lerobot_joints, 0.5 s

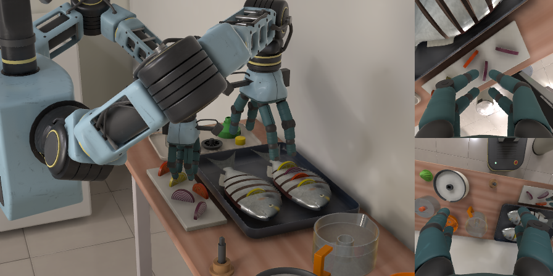R joints -18 128 37 110 129 -89 -52, 402 -270 302, 0 0 -100, 0 100 0, 112, tips 19 -66 131, 19 66 131, -19 66 131, -19 -66 131. L joints 112 24 -119 107 -76 66 -58, 420 59 89, 1 0 -100, -69 -73 0, 15, tips 19 16 131, 19 -16 132, -19 -16 131, -19 16 131. Torso joints 673. Base. Camera -262 -1210 808, 46 79 -40, 86 -51 0
{"right_j1.pos": -17.8, "right_j2.pos": 128.2, "right_j3.pos": 37.0, "right_j4.pos": 110.2, "right_j5.pos": 128.6, "right_j6.pos": -89.3, "right_j7.pos": -51.6, "right_grip.pos": 100, "right_thumb_x.pos": 18.6, "right_thumb_y.pos": -65.8, "right_thumb_z.pos": 131.2, "right_index_x.pos": 18.6, "right_index_y.pos": 65.7, "right_index_z.pos": 131.2, "right_middle_x.pos": -18.6, "right_middle_y.pos": 65.7, "right_middle_z.pos": 131.2, "right_ring_x.pos": -18.6, "right_ring_y.pos": -65.7, "right_ring_z.pos": 131.2, "left_j1.pos": 112.0, "left_j2.pos": 24.0, "left_j3.pos": -119.0, "left_j4.pos": 107.2, "left_j5.pos": -75.7, "left_j6.pos": 65.8, "left_j7.pos": -58.2, "left_grip.pos": 14, "left_thumb_x.pos": 18.6, "left_thumb_y.pos": 15.6, "left_thumb_z.pos": 131.2, "left_index_x.pos": 18.6, "left_index_y.pos": -15.9, "left_index_z.pos": 131.6, "left_middle_x.pos": -18.6, "left_middle_y.pos": -15.6, "left_middle_z.pos": 131.3, "left_ring_x.pos": -18.6, "left_ring_y.pos": 16.1, "left_ring_z.pos": 131.1, "t1.pos": 673.4, "forward.pos": 0.0, "left.pos": 0.0, "turn_left.pos": 0.0}

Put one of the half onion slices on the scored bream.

{"right_j1.pos": -17.8, "right_j2.pos": 128.3, "right_j3.pos": 37.0, "right_j4.pos": 110.2, "right_j5.pos": 128.6, "right_j6.pos": -89.3, "right_j7.pos": -51.6, "right_grip.pos": 100, "right_thumb_x.pos": 18.6, "right_thumb_y.pos": -65.8, "right_thumb_z.pos": 131.2, "right_index_x.pos": 18.6, "right_index_y.pos": 65.7, "right_index_z.pos": 131.2, "right_middle_x.pos": -18.6, "right_middle_y.pos": 65.7, "right_middle_z.pos": 131.2, "right_ring_x.pos": -18.6, "right_ring_y.pos": -65.7, "right_ring_z.pos": 131.2, "left_j1.pos": 111.5, "left_j2.pos": 27.5, "left_j3.pos": -120.6, "left_j4.pos": 112.5, "left_j5.pos": -78.8, "left_j6.pos": 64.8, "left_j7.pos": -63.2, "left_grip.pos": 14, "left_thumb_x.pos": 18.6, "left_thumb_y.pos": 16.3, "left_thumb_z.pos": 130.9, "left_index_x.pos": 18.6, "left_index_y.pos": -15.8, "left_index_z.pos": 131.6, "left_middle_x.pos": -18.6, "left_middle_y.pos": -14.9, "left_middle_z.pos": 131.0, "left_ring_x.pos": -18.6, "left_ring_y.pos": 16.2, "left_ring_z.pos": 131.1, "t1.pos": 673.4, "forward.pos": 0.0, "left.pos": 0.0, "turn_left.pos": 0.0}
